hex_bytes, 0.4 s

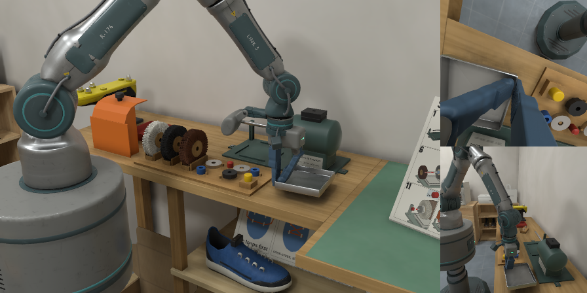R 136 539 1119, -1 100 0, -87 -1 50, 2. Base. Camera 569, -1 37 93, 100 3 0

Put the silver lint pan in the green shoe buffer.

7EEB916687E27FA841FFF800800800
